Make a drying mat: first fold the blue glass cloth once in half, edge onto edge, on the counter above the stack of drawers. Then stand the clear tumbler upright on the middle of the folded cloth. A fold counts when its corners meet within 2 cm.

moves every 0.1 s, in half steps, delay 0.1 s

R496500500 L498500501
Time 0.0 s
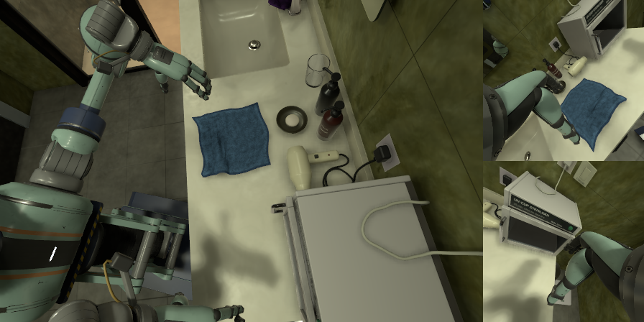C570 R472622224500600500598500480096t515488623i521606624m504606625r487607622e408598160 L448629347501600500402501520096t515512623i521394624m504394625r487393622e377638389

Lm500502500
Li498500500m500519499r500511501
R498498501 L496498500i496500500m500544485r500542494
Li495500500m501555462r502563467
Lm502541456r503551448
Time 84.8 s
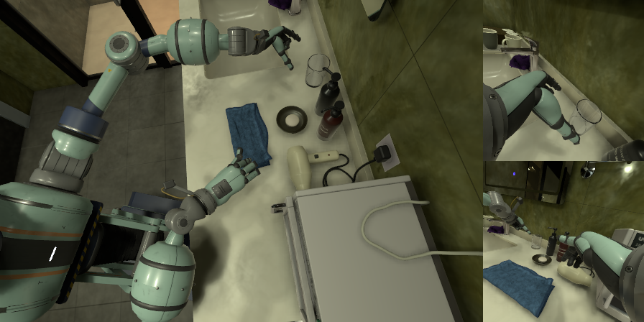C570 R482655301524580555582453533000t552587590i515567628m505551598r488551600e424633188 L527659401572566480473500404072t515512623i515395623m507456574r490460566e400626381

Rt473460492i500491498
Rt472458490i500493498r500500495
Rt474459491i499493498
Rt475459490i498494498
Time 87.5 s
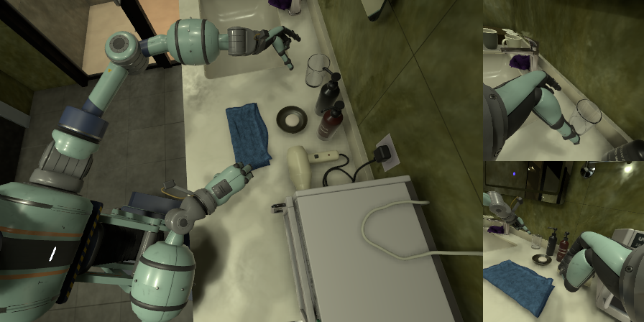C570 R482655301524580555582453533000t521544580i517548624m506544575r490540566e424633188 L527659401572566480473500404072t515512623i515395623m507456574r490460566e400626381

Ri500501500
hold
hold
Ri500502501
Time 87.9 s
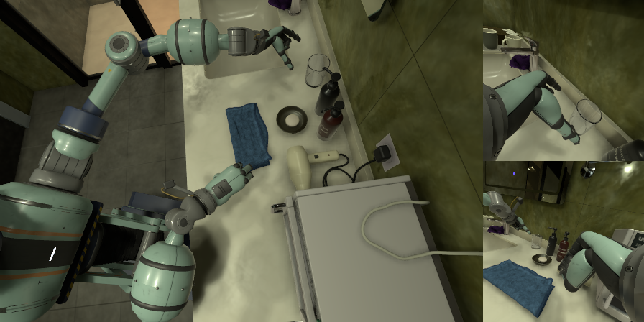C570 R482655301524580555582453533000t521544580i518546624m506544575r490540566e424633188 L527659401572566480473500404072t515512623i515395623m507456574r490460566e400626381

Ri500502501
hold
hold
hold
hold
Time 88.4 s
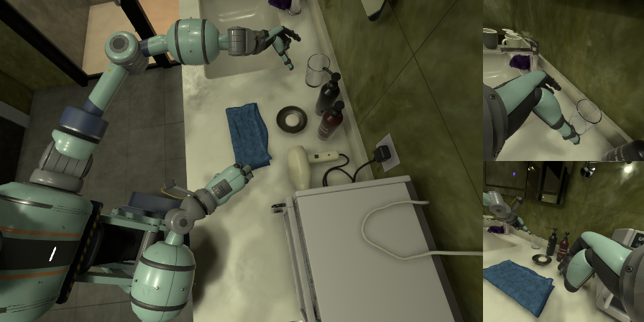C570 R482655301524580555582453533000t521544580i518547624m506544575r490540566e424633188 L527659401572566480473500404072t515512623i515395623m507456574r490460566e400626381

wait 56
R509514507502500499500
R524528516
R536544524503500497500 L496498500
R544550530
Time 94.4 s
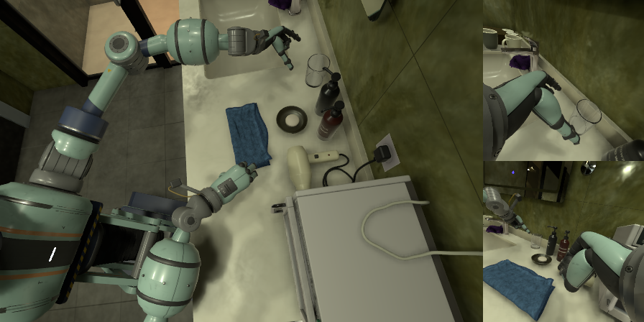C570 R486659303524579556581452533000t521544580i518547624m506544575r490540566e425635190 L527659401572566480473500404072t515512623i515395623m507456574r490460566e400626381

R547556531505498496500
R547554531505498496500
R542558528505500496500
R535556529505500496500
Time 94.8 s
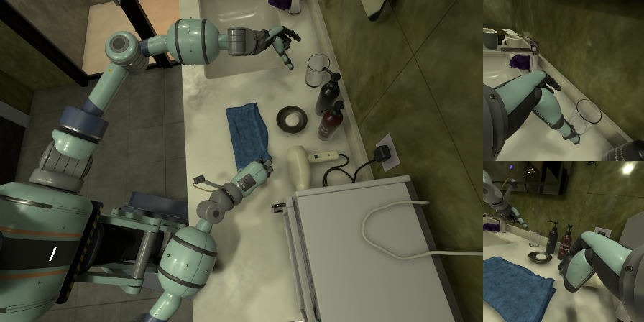C570 R497670310525577559580449532000t521544580i518548624m506544575r490540566e424643200 L527659401572566480473500404072t515512623i515395623m507456574r490460566e400626381

R525554524505498496500
R516546517505498496500
R509538511503500497500
R501528508503500497500
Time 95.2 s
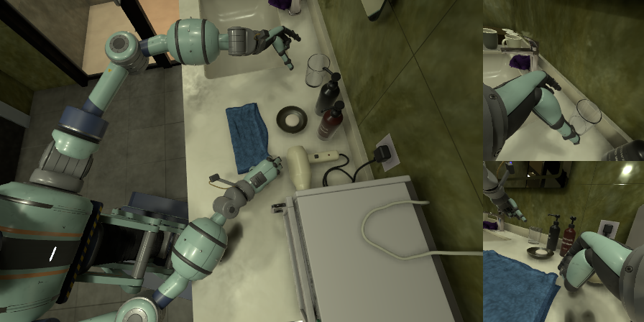C570 R503681315527574562578446531000t521544580i518548624m506544575r490540566e422651211 L527659401572566480473500404072t515512623i515395623m507456574r490460566e400626381

R493514505
R491506499
hold
hold
hold
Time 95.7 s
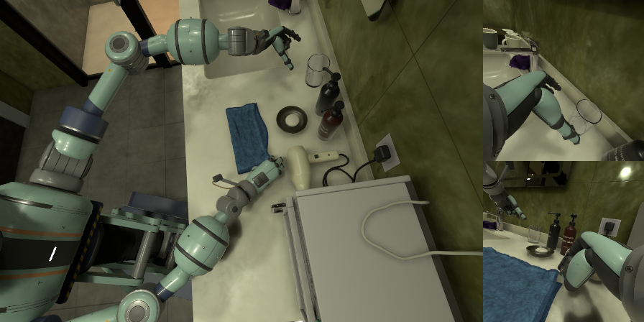C570 R505684316528573562577445531000t521544580i518548624m506544575r490540566e420654215 L527659401572566480473500404072t515512623i515395623m507456574r490460566e400626381

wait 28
R488504498
R487508499
R487512499
R487512499
R489512500
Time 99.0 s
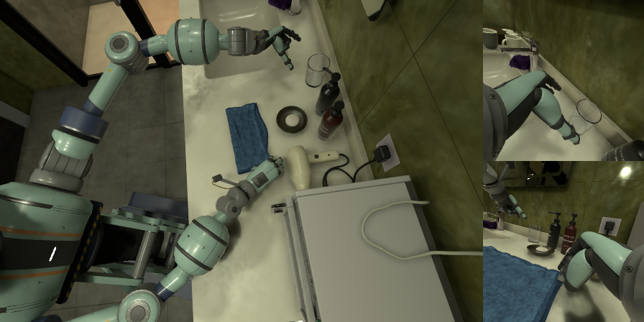C570 R504685316528573562577445531000t521544580i518548624m506544575r490540566e420655215 L527659401572566480473500404072t515512623i515395623m507456574r490460566e400626381

R489512500
R488512498
R488510498
R488510498
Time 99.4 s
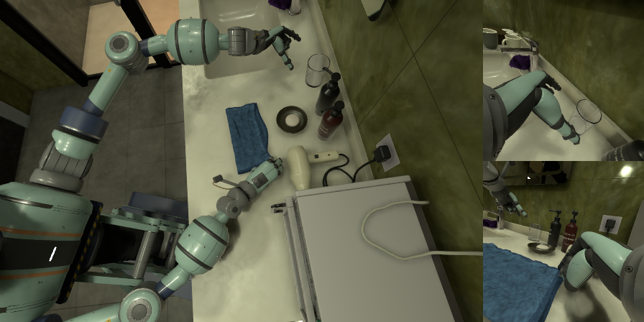C570 R504687316528573562577445531000t521544580i518548624m506544575r490540566e419657215 L527659401572566480473500404072t515512623i515395623m507456574r490460566e400626381

R489508500
hold
R488504498
R488506496
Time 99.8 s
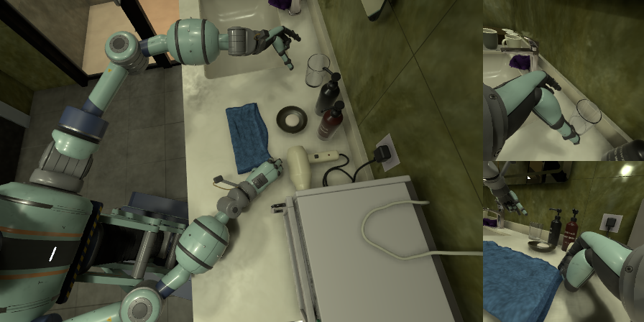C570 R504689316528573562577445531000t521544580i518548624m506544575r490540566e419658216 L527659401572566480473500404072t515512623i515395623m507456574r490460566e400626381

hold
R490504497
R490506497i499500500
R488506498
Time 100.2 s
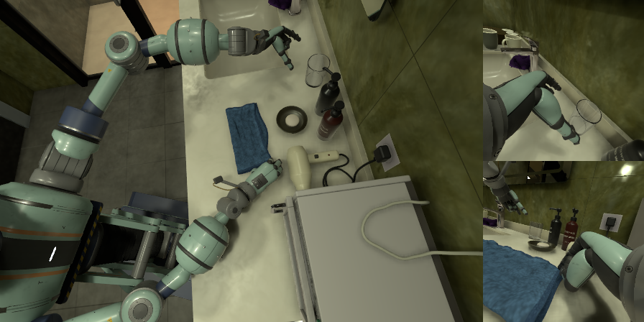C570 R504690316528573562577445531000t521544580i518548625m506544575r490540566e419658215 L527659401572566480473500404072t515512623i515395623m507456574r490460566e400626381

R488506498
hold
R491500499
hold
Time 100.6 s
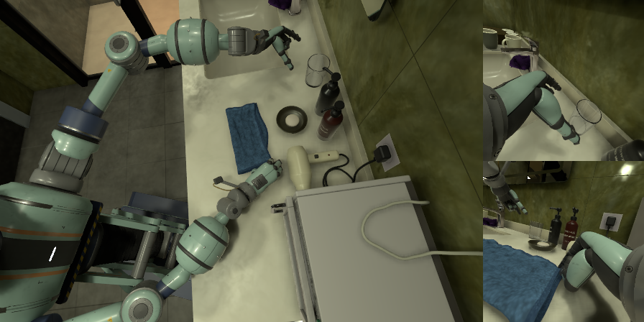C570 R504690316528573562577444531000t521544580i517549625m506544575r490540566e419659215 L527659401572566480473500404072t515512623i515395623m507456574r490460566e400626381

hold
R488502498
hold
hold
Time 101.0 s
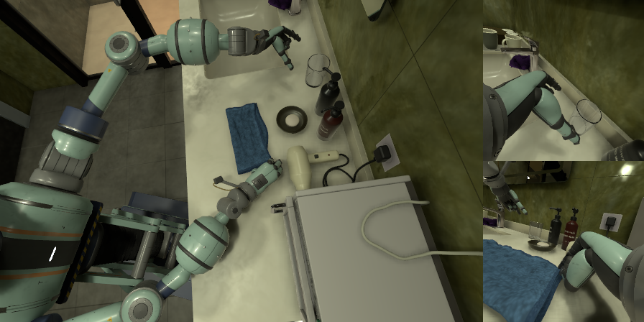C570 R504690316528573562577445531000t521544580i517548625m506544575r490540566e419659215 L527659401572566480473500404072t515512623i515395623m507456574r490460566e400626381

hold
hold
hold
hold
hold
Ri500499500
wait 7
Ri500499500
hold
Ri500498499
hold
hold
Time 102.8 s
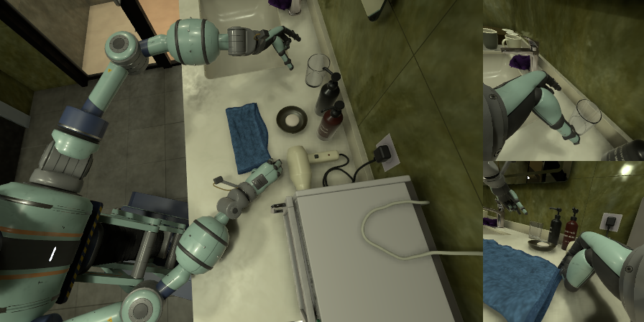C570 R504690316528573562577445531000t521544580i517547624m506544575r490540566e419659215 L527659401572566480473500404072t515512623i515395623m507456574r490460566e400626381

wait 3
Ri500502501
hold
Ri499502501
Ri499503501
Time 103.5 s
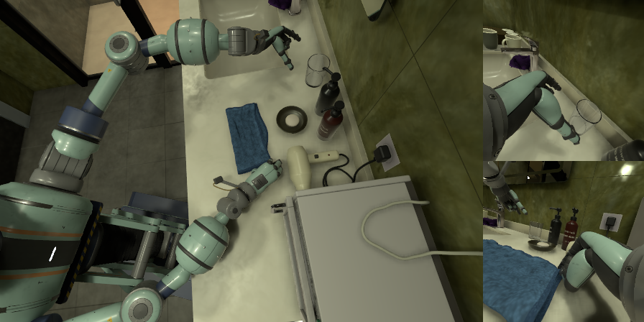C570 R504690316528573562577445531000t521543580i518546624m506544575r490540566e419659215 L527659401572566480473500404072t515512623i515395623m507456574r490460566e400626381

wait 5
Ri500499500
hold
hold
hold
hold
Ri500499500
Ri500498499
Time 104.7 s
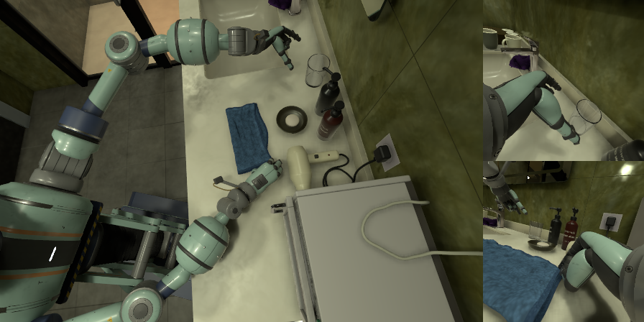C570 R504690316528573562577445531000t521544580i517549625m506544575r490540566e419659215 L527659401572566480473500404072t515512623i515395623m507456574r490460566e400626381

hold
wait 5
Ri499502501
hold
Ri499503501
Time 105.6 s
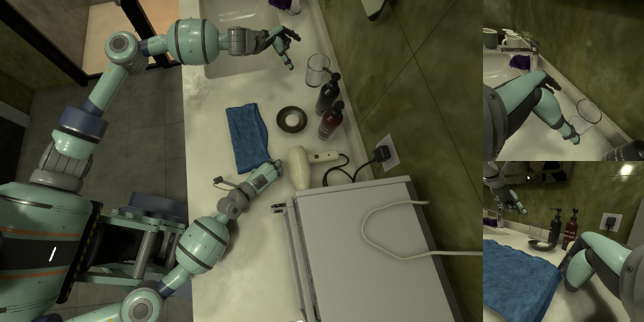C570 R504690316528573562577445531000t521543580i518546624m506544575r490540566e419659215 L527659401572566480473500404072t515512623i515395623m507456574r490460566e400626381

Ri499503501
Ri499503501
hold
hold
R489504500
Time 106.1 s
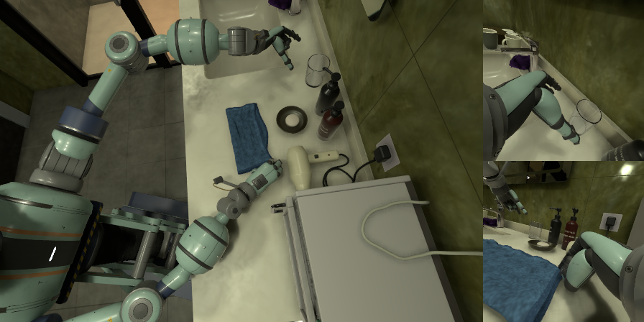C570 R504690316528573562577445531000t521544580i517549625m506544575r490540566e419659215 L527659401572566480473500404072t515512623i515395623m507456574r490460566e400626381

hold
R491504495i500499500
R493504492 L496498500
R494502490i500498499
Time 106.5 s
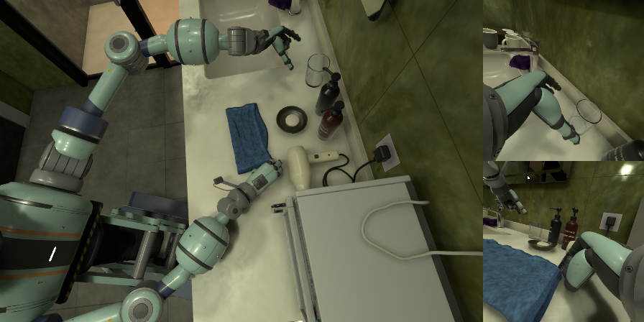C570 R504690315528573562577444531000t521544580i517550625m506544575r490540566e419659215 L527659401572566480473500404072t515512623i515395623m507456574r490460566e400626381

R493502488
R494504485i500498499
R493504488i500497499
R493502488i500498500
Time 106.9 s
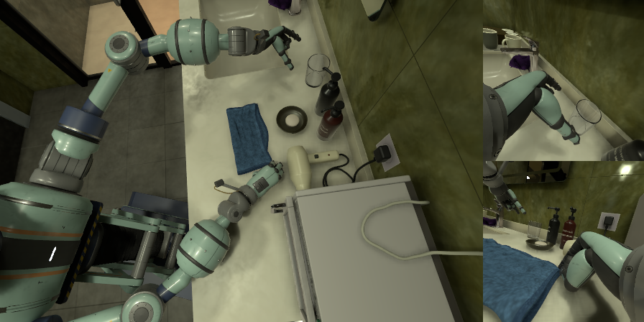C570 R505690313528573562577444531000t521544580i517549624m506544575r490540566e419659213 L527659401572566480473500404072t515512623i515395623m507456574r490460566e400626381

hold
R491504495
hold
Ri500499500
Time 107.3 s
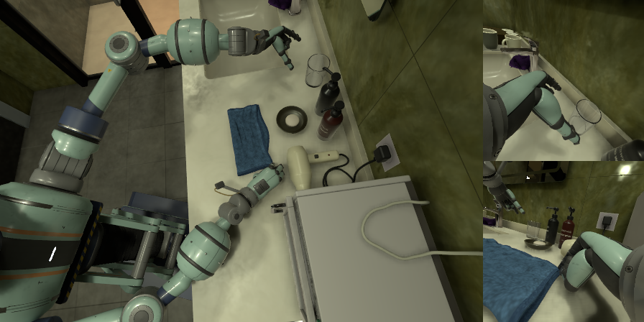C570 R505690312528573562577444531000t521544580i517547624m506544575r490540566e420659212 L527659401572566480473500404072t515512623i515395623m507456574r490460566e400626381

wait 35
Ri500499499
hold
hold
hold
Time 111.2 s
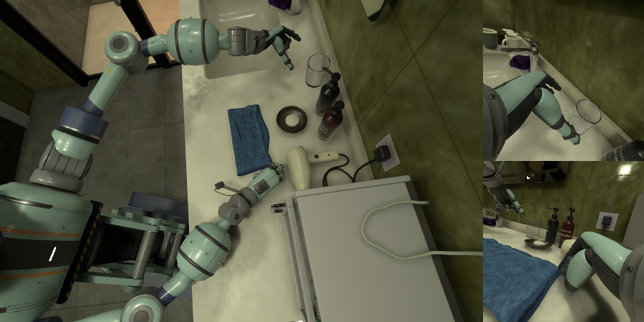C570 R505690312528573562577444531000t521544580i517548624m506544575r490540566e420659211 L527659401572566480473500404072t515512623i515395623m507456574r490460566e400626381

Ri500497499
Ri501496499
Ri501494498
Ri501493497
Ri501493497
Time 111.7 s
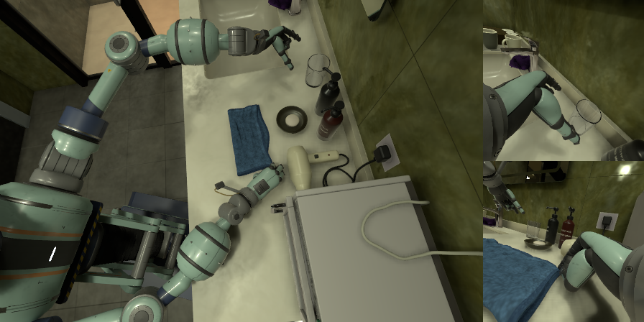C570 R505690312528573562577444531000t521544580i518547624m506544575r490540566e420659211 L527659401572566480473500404072t515512623i515395623m507456574r490460566e400626381

Ri501494497
Ri501494497
Ri501494497
hold
Ri501494498
Ri501494498
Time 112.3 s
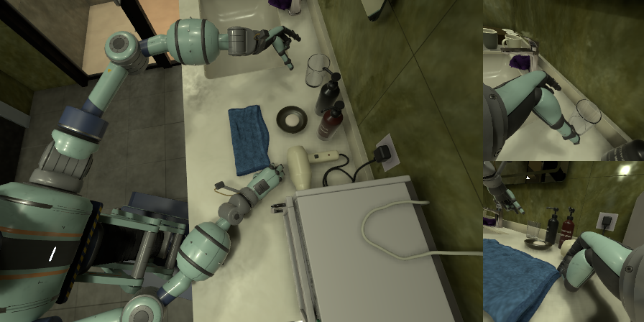C570 R505690312528573562577444531000t521544580i518542622m506544575r490540566e420659211 L527659401572566480473500404072t515512623i515395623m507456574r490460566e400626381

Ri501494497
Ri501494497
hold
Ri500497498
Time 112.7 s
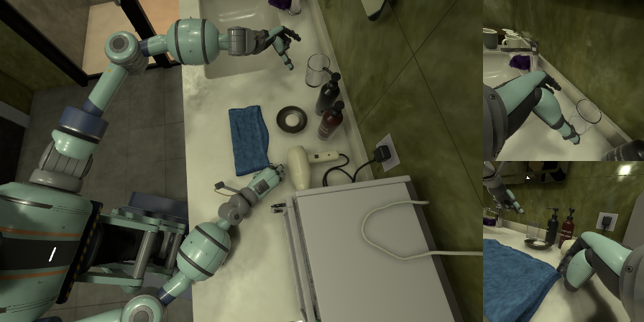C570 R505690312528573562577444531000t521543580i520539621m506544575r490540566e420659211 L527659401572566480473500404072t515512623i515395623m507456574r490460566e400626381

Ri500497498
Ri500495498
Ri499499500
Ri500496498
Ri500496498
Ri500497498
